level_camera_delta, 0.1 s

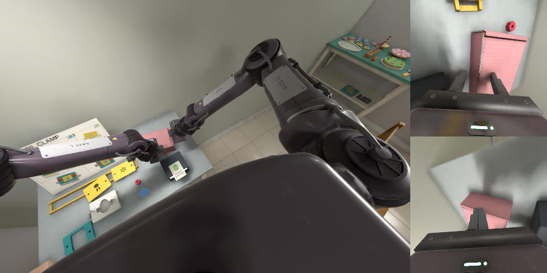R -184 651 395, -51 81 29, 28 48 -83, 0. L -254 668 305, -15 90 42, -29 -44 85, 55. Base. Camera 727, 0 86 51, 100 0 0

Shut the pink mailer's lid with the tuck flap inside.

R502504499499500499505 L500503500498500499499 B500500500
